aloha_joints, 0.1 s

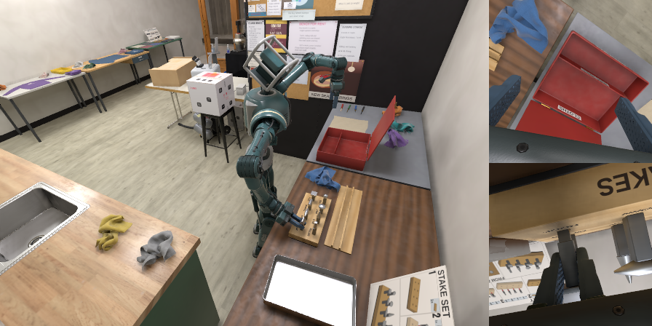R joints 64 102 -146 119 -67 -65 153, 229 -505 70, 86 -30 -42, 33 94 0, 16. L joints 125 32 -96 99 121 -98 68, 402 107 428, 0 0 -100, 0 100 0, 110. Torso joints 505. Base. Camera 121 -1238 1005, -16 78 -61, 99 14 -7
[2.180, 0.555, -1.675, 1.733, 2.116, -1.704, 1.188, 1.00, 1.111, 1.772, -2.554, 2.071, -1.166, -1.126, 2.666, 0.14, 0.505, 0.000, 0.000, 0.000]

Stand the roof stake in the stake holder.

[2.182, 0.555, -1.673, 1.730, 2.119, -1.707, 1.186, 1.00, 1.035, 1.733, -2.507, 2.060, -1.150, -1.167, 2.684, 0.00, 0.504, 0.000, 0.000, 0.000]
